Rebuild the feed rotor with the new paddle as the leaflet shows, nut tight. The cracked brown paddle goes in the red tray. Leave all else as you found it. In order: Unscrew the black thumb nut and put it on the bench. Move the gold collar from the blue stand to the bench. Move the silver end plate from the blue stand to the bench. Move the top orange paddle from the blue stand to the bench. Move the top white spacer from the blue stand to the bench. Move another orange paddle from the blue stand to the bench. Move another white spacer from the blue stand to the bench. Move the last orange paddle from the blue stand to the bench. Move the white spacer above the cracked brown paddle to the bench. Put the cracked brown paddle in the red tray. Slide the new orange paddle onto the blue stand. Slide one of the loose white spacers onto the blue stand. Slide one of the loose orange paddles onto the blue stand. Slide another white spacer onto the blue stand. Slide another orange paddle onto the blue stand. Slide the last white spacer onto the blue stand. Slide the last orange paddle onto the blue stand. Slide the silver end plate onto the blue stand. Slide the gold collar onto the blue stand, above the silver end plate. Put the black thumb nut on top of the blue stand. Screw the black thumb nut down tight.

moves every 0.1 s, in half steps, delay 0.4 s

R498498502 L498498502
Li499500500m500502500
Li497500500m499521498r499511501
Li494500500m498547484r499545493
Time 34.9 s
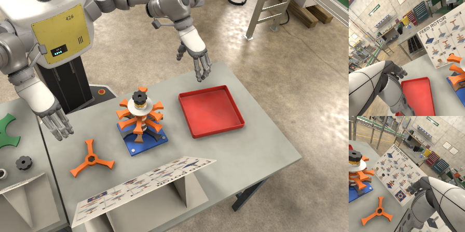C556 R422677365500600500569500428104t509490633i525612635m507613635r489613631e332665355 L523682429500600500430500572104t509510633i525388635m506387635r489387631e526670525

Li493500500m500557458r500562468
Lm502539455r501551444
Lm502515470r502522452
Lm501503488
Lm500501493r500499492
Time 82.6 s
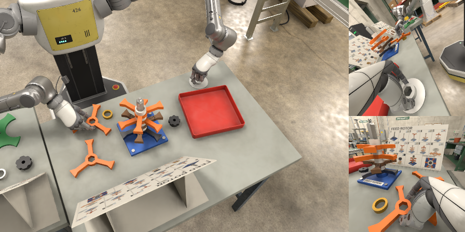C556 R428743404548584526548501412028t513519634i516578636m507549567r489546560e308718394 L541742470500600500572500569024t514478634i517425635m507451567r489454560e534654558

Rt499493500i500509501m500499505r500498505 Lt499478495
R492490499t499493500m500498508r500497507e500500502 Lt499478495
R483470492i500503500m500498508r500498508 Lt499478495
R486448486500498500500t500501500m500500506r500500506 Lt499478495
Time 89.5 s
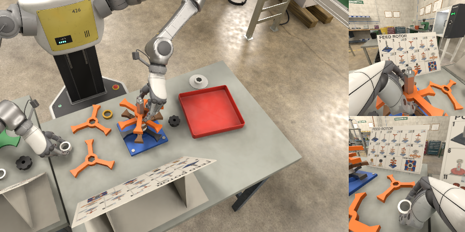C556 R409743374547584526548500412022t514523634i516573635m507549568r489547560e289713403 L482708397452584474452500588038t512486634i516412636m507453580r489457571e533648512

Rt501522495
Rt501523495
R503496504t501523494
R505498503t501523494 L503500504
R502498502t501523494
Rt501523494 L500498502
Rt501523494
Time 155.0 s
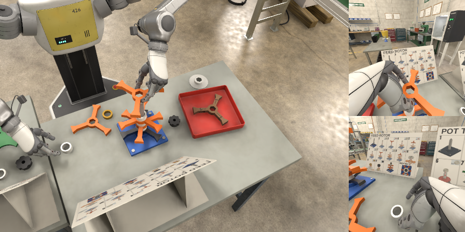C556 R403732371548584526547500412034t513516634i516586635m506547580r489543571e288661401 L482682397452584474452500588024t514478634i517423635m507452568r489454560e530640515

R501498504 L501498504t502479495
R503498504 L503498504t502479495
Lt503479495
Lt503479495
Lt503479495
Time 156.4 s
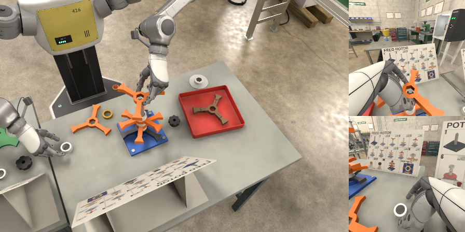C556 R408739373548584526548500412034t513516634i516586635m506547580r489543571e292663398 L483689397453584473451500587025t514478634i517423635m507452568r489454560e532643515

R503498504 L500556502e510536488
L501538504e507526491
L501520504
R498498502 L500506502
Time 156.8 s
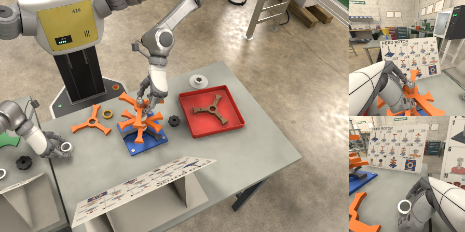C556 R410742374548584526548500412034t513516634i516586635m506547580r489543571e295665396 L483702397453584474451500587025t514478634i517423635m507452568r489454560e534650513

hold
hold
R500500502i500498500 Lt502484497i501516497
Rt500504500i500495500 Lt501494499i500505499
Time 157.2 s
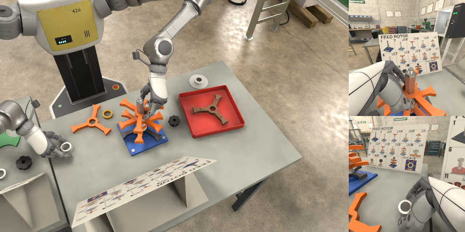C556 R410742374548584526547500412034t513516634i516586635m506547580r489543571e296665396 L483708397453584473451500587025t514478634i517423635m507452568r489454560e535654512

Ri500495500 Lt500501500i501500500
Ri500495500 Li501500500
Rt500503500i500495500 Li500499500
Rt501503500i500495500 L501496504t500501500
Rt501504500i500495500 Lt500502500i500497500
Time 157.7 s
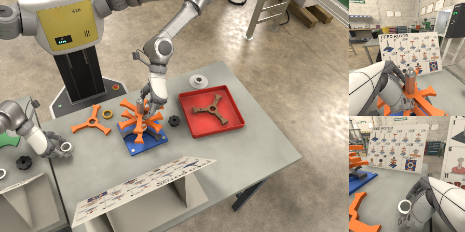C556 R410743374548584526547500412031t513518634i516582635m506547580r489543571e296665396 L483708397453584473451500587026t514479634i517422635m507452568r489454560e535654512

Rt501504500i500494500 L503494504t499506500i500493500m500501504r500501503
Rt501505500i500494500 L511478508t499504500i499494500m500501507r500501506
Rt501507498i501492498 L525460519500502498500m500501508r500501506
Rt501515497i502485496m500500497r500500497 L542454538499512494500m500500507r500501506
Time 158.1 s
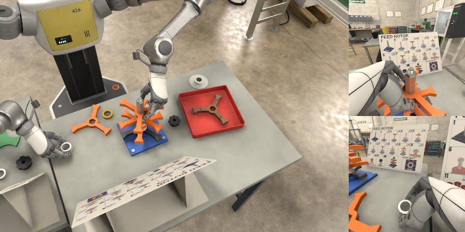C556 R410743374548584526547500412024t514522634i516577636m506546579r489543571e296665396 L483707397453584473451500587029t513481634i517420636m507452568r489454560e535654513

Rt502522494i503479493 L552462555499522490500i500499500r500501505
Rt502522495m500500496r500500497 L556478563498528486500m500500503
R500494502t502523495i503479494m500500497r500500497 L552496563498532484500
R502474502t502523495m500500497r500500497 L549510562498534484500e498494557
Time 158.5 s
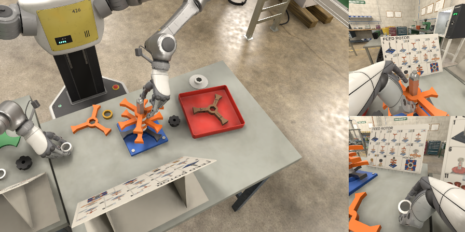C556 R410743374548584526547500412021t514523634i517574635m506547579r489543570e296665396 L489701401453585475454501589035t513485634i516414636m507453577r489455568e535649520

R507448503t502523494m500500497r500500497 L549516562498534484500
R522426511498496500500t502522494m500500497r500501497 L549520562500534484500
R541418516498494500500t502522494m500500497r500501497 L547526562500534484500
R559418520500492500500t502522494m500500497r500501497 L545530560500534484500
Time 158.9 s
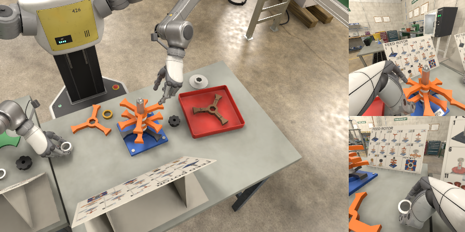C556 R410741374548584526547500412020t514524634i517574635m507547574r489543566e295664396 L500700415458589483476507597036t513485634i516413636m507453580r489456571e535647535

R568422523502490500500t502522494m500501497r500501498 L547530558500534484500
R570424522500490500500t502522494e556470482 L547532558500534484500
R570424522500492500500t502522494m500502499r500502499 L545534558500534484500
R572424524500492500500t502522494 L545534560498534484500
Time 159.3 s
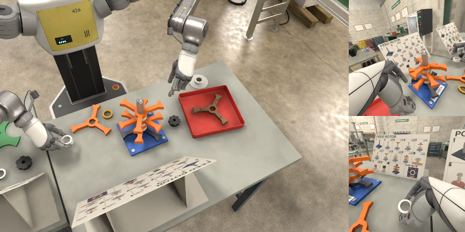C556 R418724377547584527551499414020t514524634i517574636m507547570r489545562e299658396 L511706428466593491501510599036t513485634i516413636m507453580r489456571e535650546

R572428524500490498500t502522494 L543534560500534484500
R574432524500492498500t502521494 L543534560499534482500
R576434523500492498500t502521494 L545534558499534482500
R581438527500492500500t502522495e581476490 L545536560500534484500
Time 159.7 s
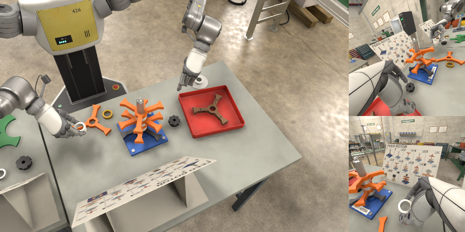C556 R434708382544584530556500417021t514524634i517574636m507549568r489547560e311651392 L522713441475597496527511596036t513485634i516413636m507453580r489456571e535653552

R585442526500492500500t502522495e586476494 L543536560500534484500
R587446528500490498500t502522495e589480497 L545536560500534484500
R585450528500492498500t502522494e589488499 L542532557500532484500
R585454526498492498500t503522494e589492501 L533526546500526486500
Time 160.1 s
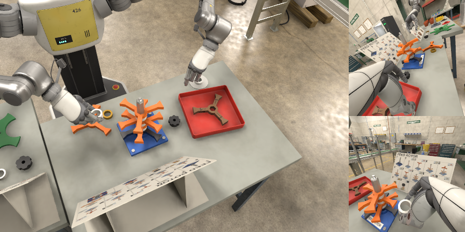C556 R449695386543584533561500421021t514524634i517574636m507549568r489547560e327646390 L531720452486599499548508587036t513485634i516413636m507453580r489456571e534655557

R583460526498492498500t503522494 L521518533501518490500
R566484521500496498500t503522494 L511508519501510494500
R545504516t503522494
R521506507t503521495
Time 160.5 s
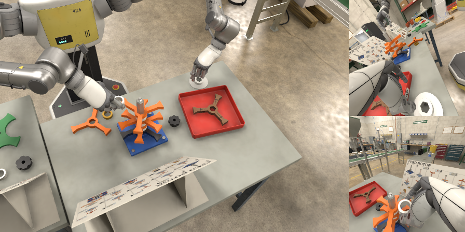C556 R468684392540584536566501425021t514524634i517574636m507549568r489547560e346642390 L541728465497600499568503573036t513485634i516413636m507453580r489456571e534656561

Rt503521495 L496496499502500500500
R496498501500500498500t503521494
Rt503522494
Rt503522494
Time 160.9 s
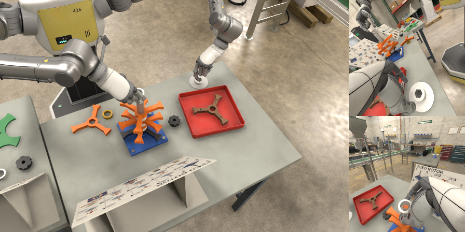C556 R482682397539584537569501427021t514524634i517574636m507549568r489547560e357643391 L544730468500600499573500569036t513485634i516413636m507453580r489456571e533656561

Rt503522495
R494498501 L496498501
hold
hold
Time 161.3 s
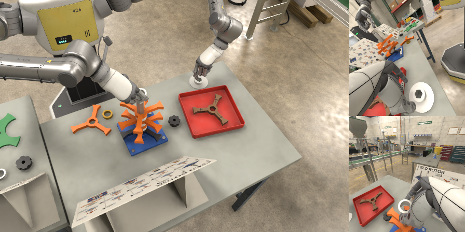C556 R482682396539584537569500427021t514524634i517574636m507549568r489547560e357643391 L544730468500600500573500569036t513485634i516413636m507453580r489456571e534656561

hold
R494510499
R492524499
R494530499
R496534501
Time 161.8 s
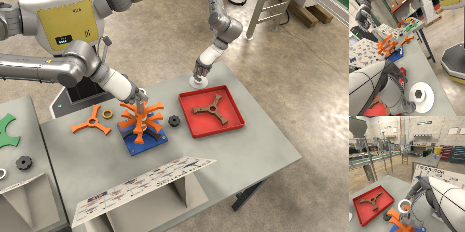C556 R481682396539584537569500427021t514524634i517574636m507549568r489547560e356643391 L543730468500600500573500569036t513485634i516413636m507453580r489456571e534656561

R496544503
R496552501
R496554501
R496552501e509520495
